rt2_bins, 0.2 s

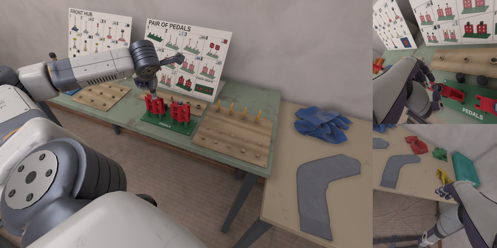R 425 -441 254, 0 0 -100, 100 0 0, 96, tips 15 -12 123, 21 106 124, 4 106 125, -13 107 122, -28 104 102. L 392 560 114, 1 -1 -100, -40 -92 0, 11, tips 17 -28 106, 17 -66 108, 6 -44 74, -10 -40 66, -21 -39 60. Base. Head 47 46. Camera 104 59 535, 47 51 -72, 74 -68 0

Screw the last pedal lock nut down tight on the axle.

0 128 128 128 128 128 128 0 128 128 128 128 128 128 128 128 128 128 128 128 128 128 128 127 127 128 128 128 209 224 128 128 128 128 128 128 128 128 128 128 128 128 128 128 128 128 128 128 128 128
